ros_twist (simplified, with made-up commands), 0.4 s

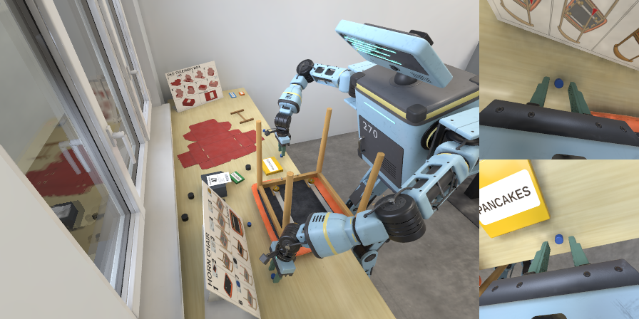R 339 -409 37, -1 0 -100, -2 -100 0, 38. L 627 263 26, 27 0 -96, -1 -100 0, 38. Base. Camera 807 708 945, -15 -77 -62, -97 24 -6

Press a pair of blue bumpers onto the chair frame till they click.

right_twist: {linear: {x: 0.000, y: 0.001, z: -0.047}, angular: {x: -0.01, y: -0.02, z: 0.00}}
right_gripper: {position: 0.038}
left_twist: {linear: {x: -0.001, y: 0.000, z: -0.020}, angular: {x: 0.00, y: 0.00, z: 0.00}}
left_gripper: {position: 0.038}
cmd_vel: {linear: {x: 0.000, y: 0.000}, angular: {z: 0.000}}
